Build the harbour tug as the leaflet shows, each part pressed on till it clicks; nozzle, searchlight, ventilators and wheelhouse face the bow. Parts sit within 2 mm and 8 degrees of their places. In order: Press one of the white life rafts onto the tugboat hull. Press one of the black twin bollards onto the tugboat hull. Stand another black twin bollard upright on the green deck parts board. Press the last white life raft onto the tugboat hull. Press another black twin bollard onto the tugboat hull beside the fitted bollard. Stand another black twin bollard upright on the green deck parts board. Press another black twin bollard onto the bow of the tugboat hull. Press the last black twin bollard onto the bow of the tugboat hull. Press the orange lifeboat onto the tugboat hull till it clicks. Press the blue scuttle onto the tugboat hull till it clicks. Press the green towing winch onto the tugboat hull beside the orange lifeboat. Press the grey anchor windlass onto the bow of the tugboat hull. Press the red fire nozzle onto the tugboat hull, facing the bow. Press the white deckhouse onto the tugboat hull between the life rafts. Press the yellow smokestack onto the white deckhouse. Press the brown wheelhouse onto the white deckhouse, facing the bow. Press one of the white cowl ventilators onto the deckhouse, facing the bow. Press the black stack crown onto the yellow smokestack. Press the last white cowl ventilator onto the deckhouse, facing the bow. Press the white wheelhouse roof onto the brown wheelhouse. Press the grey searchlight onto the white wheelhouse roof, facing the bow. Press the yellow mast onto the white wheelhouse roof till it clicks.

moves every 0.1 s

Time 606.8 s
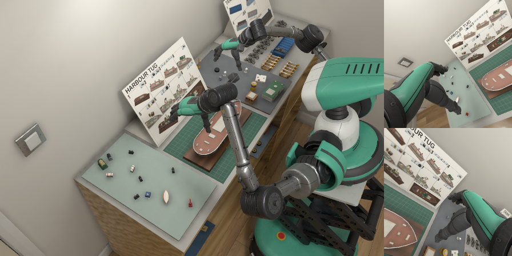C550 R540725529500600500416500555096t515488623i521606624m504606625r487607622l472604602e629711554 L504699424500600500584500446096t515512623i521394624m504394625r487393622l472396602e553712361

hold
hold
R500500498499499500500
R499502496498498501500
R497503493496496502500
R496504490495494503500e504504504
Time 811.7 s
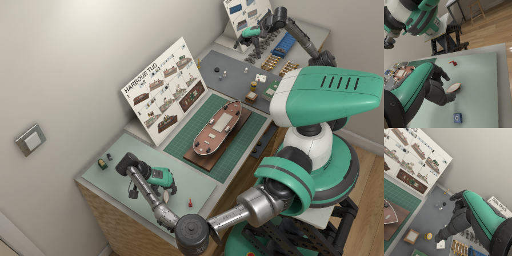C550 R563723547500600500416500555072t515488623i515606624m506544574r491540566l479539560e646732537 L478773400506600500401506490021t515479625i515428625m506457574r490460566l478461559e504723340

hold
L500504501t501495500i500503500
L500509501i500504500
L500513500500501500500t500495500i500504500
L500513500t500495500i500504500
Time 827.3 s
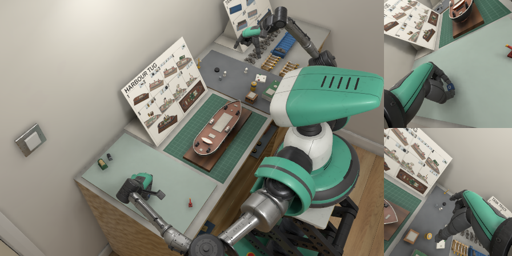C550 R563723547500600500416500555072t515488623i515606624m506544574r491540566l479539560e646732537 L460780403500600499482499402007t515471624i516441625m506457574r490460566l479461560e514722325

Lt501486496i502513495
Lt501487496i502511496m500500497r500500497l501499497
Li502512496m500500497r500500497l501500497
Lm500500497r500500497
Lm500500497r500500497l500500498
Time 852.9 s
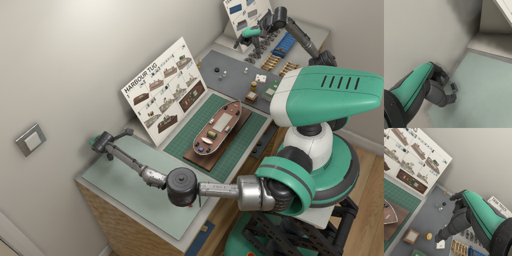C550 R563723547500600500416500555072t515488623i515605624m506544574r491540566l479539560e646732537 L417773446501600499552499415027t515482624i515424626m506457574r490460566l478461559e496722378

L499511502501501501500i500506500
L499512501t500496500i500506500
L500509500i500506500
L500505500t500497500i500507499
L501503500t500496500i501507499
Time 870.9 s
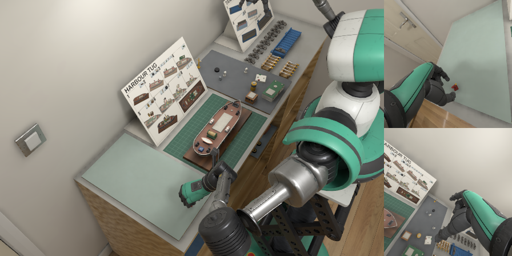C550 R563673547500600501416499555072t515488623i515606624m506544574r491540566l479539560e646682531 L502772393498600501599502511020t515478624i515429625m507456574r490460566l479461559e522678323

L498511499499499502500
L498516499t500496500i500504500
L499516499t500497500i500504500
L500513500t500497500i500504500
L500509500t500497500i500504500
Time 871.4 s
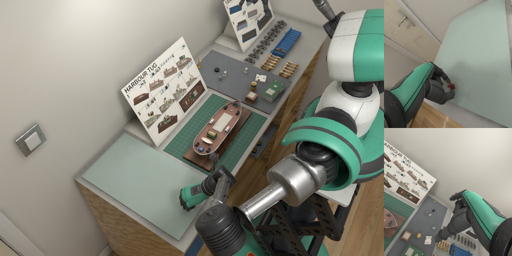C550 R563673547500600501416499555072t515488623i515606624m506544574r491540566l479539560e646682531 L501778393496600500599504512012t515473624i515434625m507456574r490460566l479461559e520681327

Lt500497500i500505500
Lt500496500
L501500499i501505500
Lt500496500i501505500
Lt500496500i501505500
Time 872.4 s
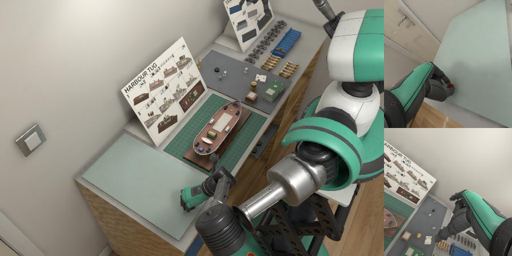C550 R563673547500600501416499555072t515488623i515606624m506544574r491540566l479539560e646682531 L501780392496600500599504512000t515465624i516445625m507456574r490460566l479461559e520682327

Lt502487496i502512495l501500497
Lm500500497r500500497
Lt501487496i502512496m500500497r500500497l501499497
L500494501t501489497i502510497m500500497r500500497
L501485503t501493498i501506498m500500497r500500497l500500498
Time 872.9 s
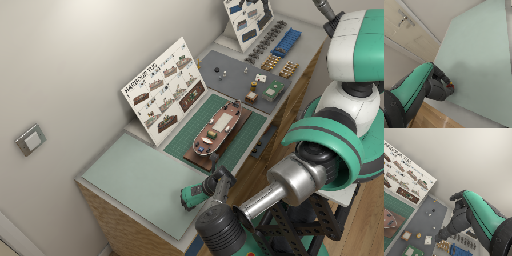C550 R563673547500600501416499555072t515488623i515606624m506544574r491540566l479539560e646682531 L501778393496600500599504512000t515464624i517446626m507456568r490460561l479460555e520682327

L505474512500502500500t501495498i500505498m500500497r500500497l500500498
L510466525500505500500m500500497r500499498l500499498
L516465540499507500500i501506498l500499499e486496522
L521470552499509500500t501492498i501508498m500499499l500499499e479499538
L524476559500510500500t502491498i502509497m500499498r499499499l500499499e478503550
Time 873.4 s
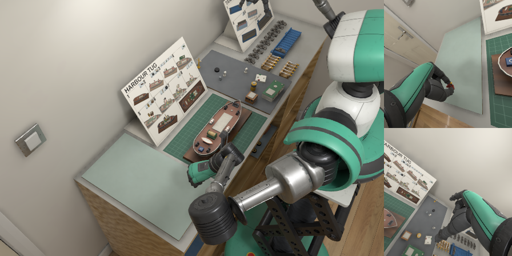C550 R563673547500600501416499555072t515488623i515605624m506544574r491540566l479539560e646682531 L508763411496600500600504501000t515464624i516446626m507456565r490459558l479459553e516679334

L526481562500511500500t502492498i501507497r499499498e480505554
L526485562500511500500t502491498i502509497l500499499e485507559
L527488562500511500500t501489497i501509497m500500499r500499499e489505560
L527490563501511500500t502488496i502511496r500499499e495506560
L527492564501512500500t502488496i502513495e500506558
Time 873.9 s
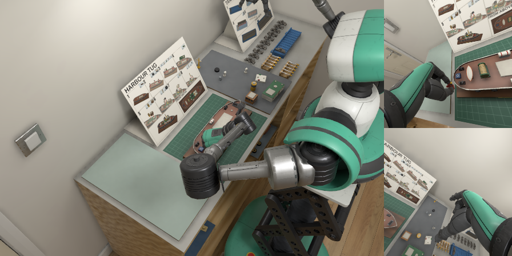C550 R563673547500600501416499555072t515488623i515606624m506544574r491540566l479539560e646682531 L521756443495600501598505482000t515463624i517446626m507455563r490457556l478458551e509682364

R500500500499500500500 L527495564500512499500e506506558
L526496563500512500500e510505556
L527499563501512500500e515505554
L527501563501511500500e519506552
L526502563501511500500e524506551
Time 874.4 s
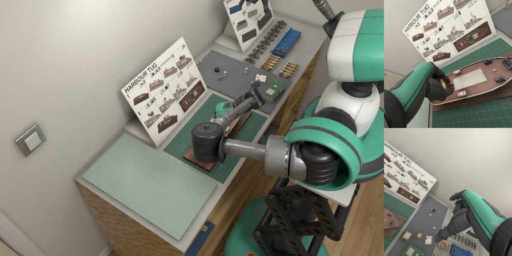C550 R563673547500600500416500555072t515488623i515606624m506544574r491540566l479539560e645682531 L535755476496600501593504462000t515464624i517446626m507455563r490457556l478458551e515685393

L526506563501510500500e528507548
L524509558501509500500e530509542
L520512549501508500500e530516532
L514514535501506500500e525523518
L508515521e519525507
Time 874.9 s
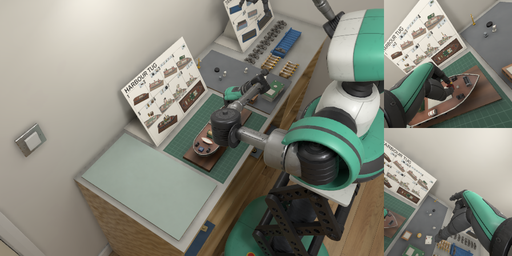C550 R563673547500600500416500555072t515488623i515606624m506544574r491540566l479539560e645682531 L546761501497600501587503450000t515464624i517446626m507455563r490457556l478458551e530692413

L502512509e511519501
L499506502
Lt503490497i501510496
L499500499501501500500t502494498i500506498
Lt502495498i500505498m500500501r500500501
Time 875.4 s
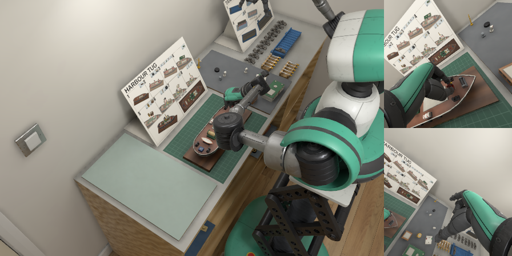C550 R563673547500600500416500555072t515488623i515606624m506544574r491540566l479539560e645682531 L546763502497600502586504449000t516464624i517446626m507455563r490457556l478458551e533697413

Lm500500502l501501501
L500500500r500501502
Ll500501501
L500500500
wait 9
Lt500494498m500501501l501500501
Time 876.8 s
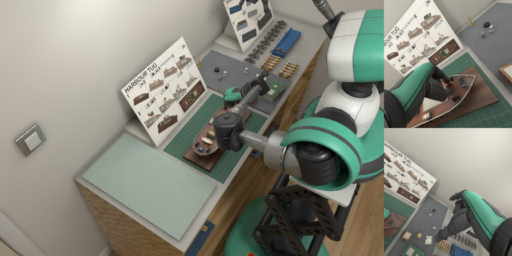C550 R563673547500600500416500555072t515488623i515606624m506544574r491540566l479539560e645682531 L546763502497600502586504449000t516464624i516445625m507455565r490458558l478459553e532697413

hold
hold
hold
hold
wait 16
Lt500495499i501506498
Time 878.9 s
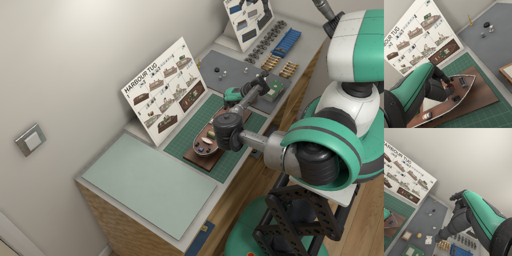C550 R563673547500600500416500555072t515488623i515605624m506544574r491540566l479539560e645682531 L546763502497600502586504449000t516464624i516445625m507456566r490458559l479459553e532697413

hold
hold
hold
L500501500501502502500
L501503500502503504500e501506497
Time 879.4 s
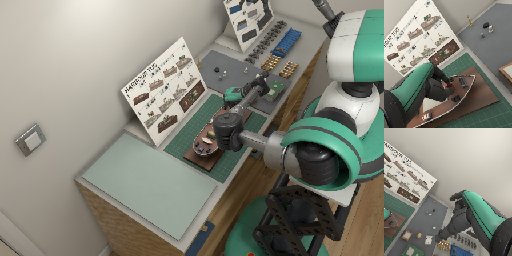C550 R563673547500600500416500555072t515488623i515605624m506544574r491540566l479539560e645682531 L546763503495600503585506448000t515465624i516446625m507456566r490458559l479459553e532697413

L501504499502503504500
L501504499501502502500e502510496
L500503500e503510496
L500504500e504510496
L500504500e504508497
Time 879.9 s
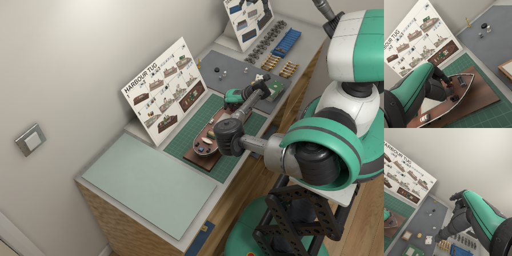C550 R563673547500600500416500555072t515488623i515606624m506544574r491540566l479539560e645682531 L546765502493600504584508446000t515465624i516446625m507456566r490458559l479459553e534701411

L500505500e504509497
L499506500t501493498i501506498e504510497
L499508499i501507498e504510497
L499510499500500501500t501492497i501508497m500499499r500499499l500500499e505510497
L499512500t501491498i501510497m500499498r500499498l500499498e506510497
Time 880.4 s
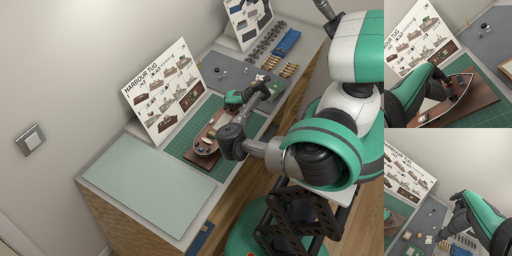C550 R564673547500600500416500555072t515488623i515606624m506544574r491540566l479539560e645682531 L546766503492600505583510446000t515464624i516446625m507456565r490458558l478459553e535705410

Lt501490497i502511496
Lt501488497i502512496m500500498
Li502512495r500499499
hold
Lt502488496
L499509499t501494498i501506498
L499506499t500501500i500500501r500501500e502506497
L499503499i500499500e503508496
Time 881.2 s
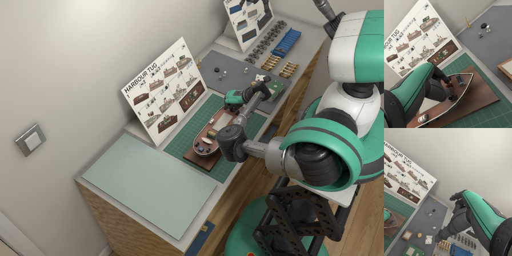C550 R563673547500600500416500555072t515488623i515606624m506544574r491540566l479539560e645682531 L546766503492600505583510446000t515464624i516445626m507455563r490457556l478458551e536707409

L500501498t500502500e503508496
L500500498t500502500i500498499e502505497
L500499499t500503500i500497500
L500493499t500507501i499491500m500501504r500501503l500502502
L500484499t500507501i498490500r500501504l501502503
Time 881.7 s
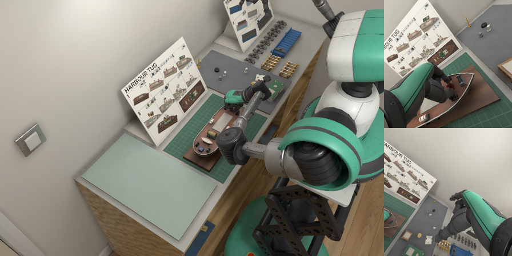C550 R563673547500600500416500555072t515488623i515606624m506544574r491540566l479539560e645682531 L546766502492600504583509446005t515468624i516441625m507456564r490458557l478459552e537709408

L497471496t500503501i499494500m500502505l501502505
L491458490500500499500t500499500m499500506r500501506
L483451480i500501500e472479484
L475450469m500499504r500501504l500500502e466476475
L468453460499500499500m500500502e465478465
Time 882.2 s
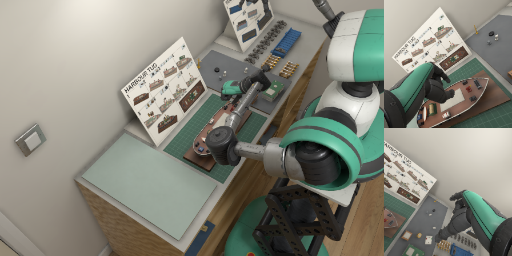C550 R563673547500600500416500555072t515488623i515606624m506544574r491540566l479539560e645682531 L540745495493600505584509446010t515470624i515435625m506456572r490460565l479461557e526701401

L465458455m500500502r500500501l500500502e468483457
L462462453l500500502e472484453
L461466452498500499500e476484449
L460468451m500500501e481483446
L461469450498500498500e486482444
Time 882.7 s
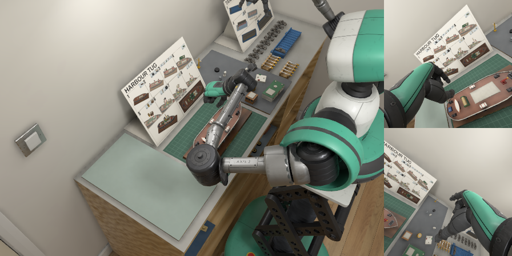C550 R563673547500600500416500555072t515488623i515606624m506544574r491540566l479539560e645682531 L524728473494600504584507446009t515470624i515436625m506457574r490460566l479461559e513693377

L460470449e491481442
L459472449e496483441
L459472449499499499500e502486443
L460473449e507484445
L460472449499500499500
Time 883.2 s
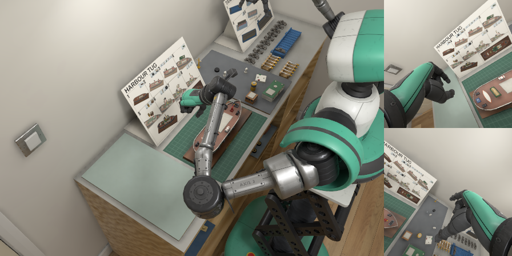C550 R563673547500600500416500555072t515488623i515605624m506544574r491540566l479539560e645682531 L504713448497600503584504446009t515470624i515436625m506457574r490460566l478461559e512685347

L460472450499500499500
L460472450499500498500
L460471450
L460469451499500499500
L461467452498499499500
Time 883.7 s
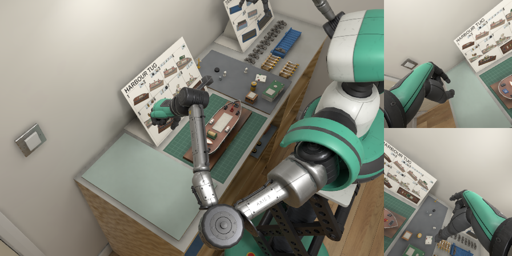C550 R563673547500600500416500555072t515488623i515606624m506544574r491540566l479539560e645682531 L482697419499600502584502446009t515470624i515436625m506457574r490460566l478461559e521675325

L464464455
L467461459
L475462469
L484465481
L492475491499500499500
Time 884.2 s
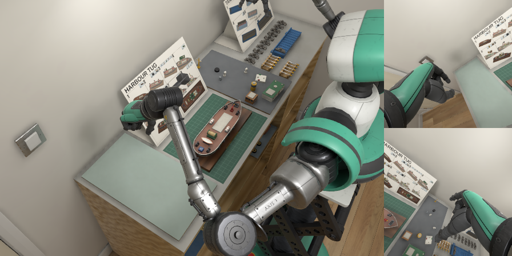C550 R563673547500600500416500555072t515488623i515605624m506544574r491540566l479539560e645682531 L468678401500600501584500446009t515470624i515436625m506457574r490460566l478461559e523670321

L497487497
hold
hold
hold
B501496500
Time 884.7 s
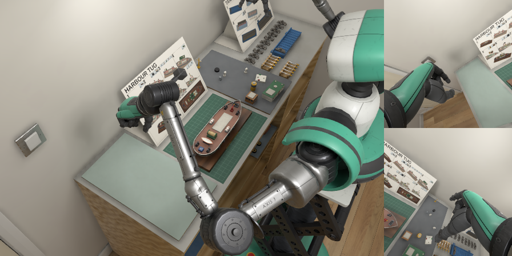C550 R563673547500600500416500555072t515488623i515606624m506544574r491540566l479539560e645682531 L467675400501600500584499446009t515470624i515436625m506457574r490460566l478461559e522669322

B504485500
B508469500
B512456501
R504504510499500500500 B515448501
R503503508 B515447501
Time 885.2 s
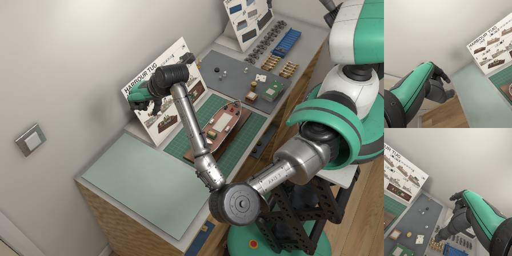C550 R569673566500600500416500555072t515488623i515606624m506544574r491540566l479539560e650682547 L473675419501600500584499446009t515470624i515436625m506457574r490460566l478461559e527669338

B513451500
B510463500
B506478500
hold
hold
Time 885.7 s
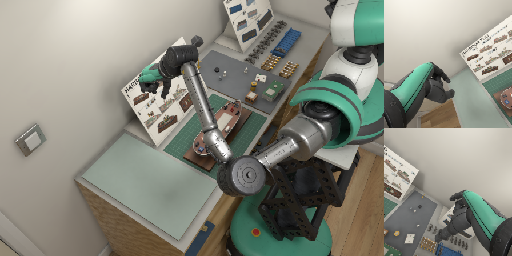C550 R573674579500600500416500555072t515488623i515605624m506544574r491540566l479539560e655682563 L477675432501600500584499446009t515470624i515436625m506457574r490460566l478461559e532669354

hold
hold
hold
hold
hold
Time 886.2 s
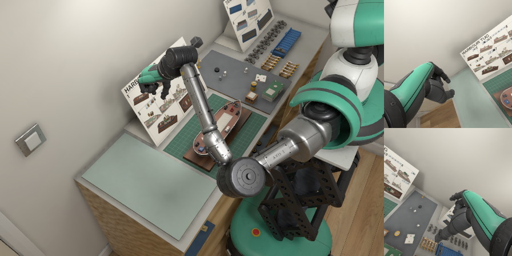C550 R573674579500600500416500555072t515488623i515606624m506544574r491540566l479539560e655682563 L477675432501600500584499446009t515470624i515436625m506457574r490460566l478461559e532669354

hold
hold
hold
hold
hold
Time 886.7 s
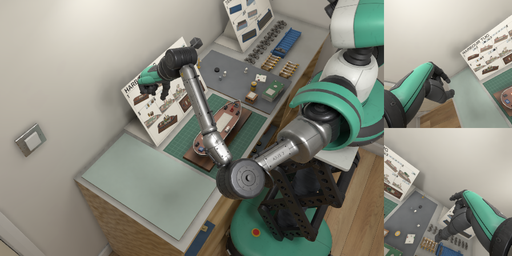C550 R573673579500600500416500555072t515488623i515605624m506544574r491540566l479539560e655682563 L477675431501600500584499446009t515470624i515436625m506457574r490460566l478461559e532669354

hold
hold
hold
hold
hold
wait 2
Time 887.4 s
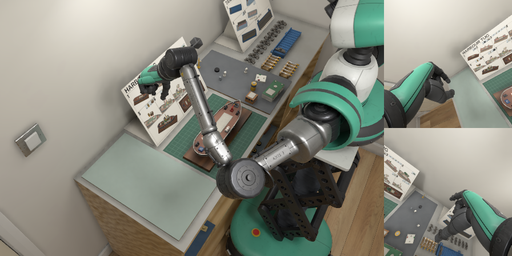C550 R573673579500600500416500555072t515488623i515605624m506544574r491540566l479539560e655682563 L477675432501600500584499446009t515470624i515436625m506457574r490460566l478461559e532669354

hold
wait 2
R500503500 L500503500e500505500
R500510500e497512500 L500509500e497516504
R500519500e496521501 L500519501e496527505
R499526501e496528501 L499526501e495534505
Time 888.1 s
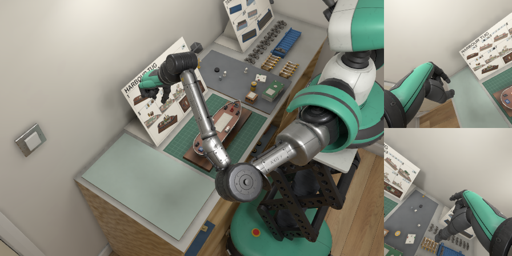C550 R573679579500600500416500555072t515488623i515606624m506544574r491540566l479539560e655686563 L477681432501600500584499446009t515470624i515436625m506457574r490460566l478461559e532675355

R499527501e498528501 L498528500e496534504
R499524500e498525501 L499524500e497530503
R500519500e497522502 L501520500e496526504
R501519500e496522502 L501518499e495526504
R502518500e496523503 L501518499e495528505
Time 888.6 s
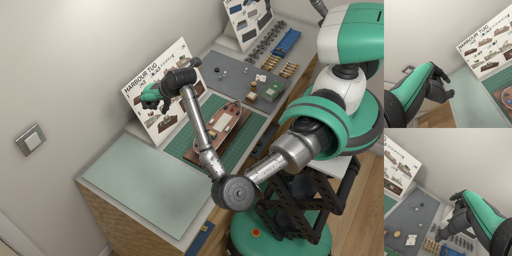C550 R573691579500600500416500555072t515488623i515605624m506544574r491540566l479539560e654700564 L477693432501600500584499446009t515470624i515436625m506457574r490460566l478461559e530690356

R501514499e493521503 L501513499e493528508
R501505499e494512503 Le494519508
hold
hold
hold
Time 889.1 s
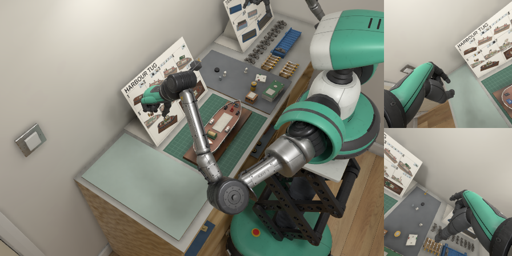C550 R573693579500600500416500555072t515488623i515606624m506544574r491540566l479539560e652705565 L477695432501600500584499446009t515470624i515436625m506457574r490460566l478461559e528698359

hold
hold
hold
hold
hold
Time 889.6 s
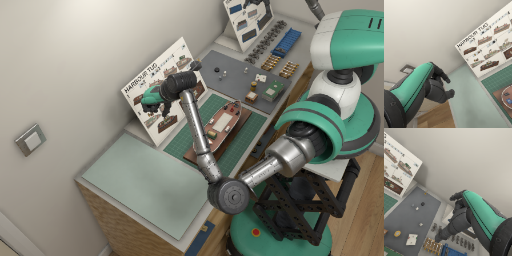C550 R573693579500600500416500555072t515488623i515605624m506544574r491540566l479539560e652705564 L477695432501600500584499446009t515470624i515436625m506457574r490460566l478461559e528698358

R501509499500497500500t500505502i500489502e513499499
R502519498500493500500t500510502e526498497
R505528495500484500500t500511501e534502494
R509531492500475501500t500511500i500495500e534508491
R511532489500470500500t500503500i500496500
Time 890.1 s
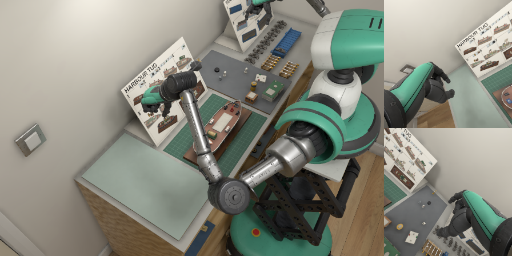C550 R575703577500600500407500536054t515500625i515594626m506544574r491540566l479539560e664706562 L477695431501600500584499446009t515470624i515436625m506457574r490460566l478461559e528698358

R512529488500469500500t500504500i500496500
R512527486499468500500t500509501i500491501m500500499r500500499l500500499
R512526486499468500500t500501500i500499500m500499500l500499500
R513524486500469500500t500505500i500494500l500500499
R513523486500469500500t500514499i501485499m500500497r499500497l500500498
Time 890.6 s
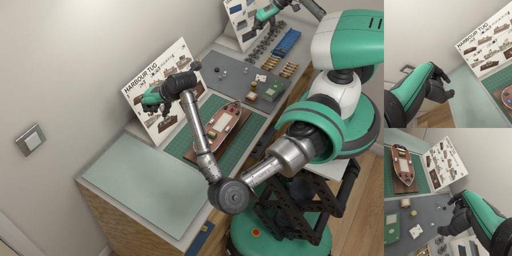C550 R581717570500600500402500481045t515505625i515587626m506543574r491540566l479539559e670715557 L477695431501600500584499446009t515470624i515436625m506457574r490460566l478461559e528698358

R513522485500468500500t500502500i500498500m500501500r499500500l500501500
R512521485500468500500t500494499i500508499m500500501r500500501l500500501
R512521486500468500500m500500502r500500502
R512522486500468499500e503497501
R512521486500468499500i500502500e508486504
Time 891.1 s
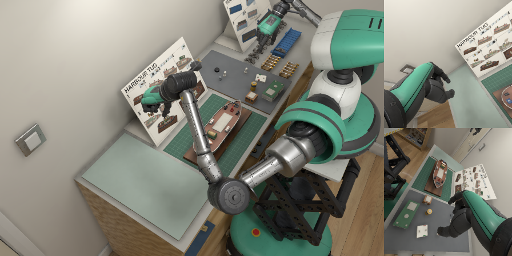C550 R588729561500600500432500427047t515504624i515590625m506544574r490540566l478539559e670720556 L477695431501600500584499446009t515470624i515436625m506457574r490460566l478461559e528698358

R512521486500469500500e508482505
R512520486500469500500e506482505
R512522486500469500500e502484506
R512522486500468500500e498489505
R511523486500468500500e494492505
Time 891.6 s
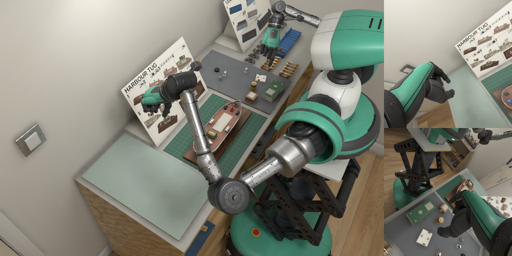C550 R594740555501600500476500403048t515503624i515590625m506544574r490540566l478539559e672712558 L477695431501600500584499446009t515470624i515436625m506457574r490460566l478461559e528698358

R511522487500469500500e493494504
R511524487500469500500e493496504
R511525487500468500500e490498504
R510527488500468500500e490501503
R509528489500469500500e489504502
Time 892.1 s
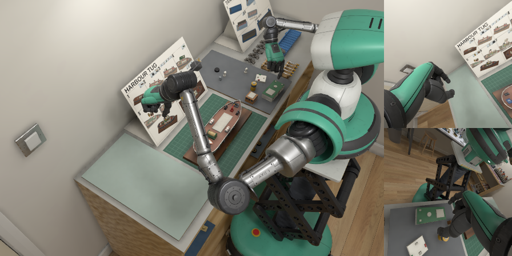C550 R600753548501600500537499407048t515503624i515590625m506544574r490540566l478539559e668710560 L477695431501600500584499446009t515470624i515436625m506457574r490460566l478461559e528698358

R508530490500469500500e488502503
R507532492500469500500e487503503
R505532494501470500500e487504502
R503529495500476500500e489506501
R502523497500484500500e492504500
